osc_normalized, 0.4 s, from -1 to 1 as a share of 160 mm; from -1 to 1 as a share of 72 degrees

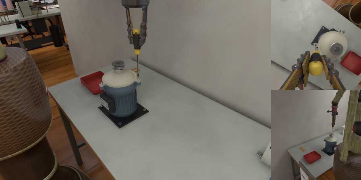R 584 -145 381, -1 0 -100, -75 66 1, 31. Base. Camera 278 -806 623, 33 76 -55, 90 -43 -5

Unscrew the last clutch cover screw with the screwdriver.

[-0.008, 0.001, -0.070, 0.006, -0.003, 0.083, 1.00, 0.000, 0.000, 0.000]
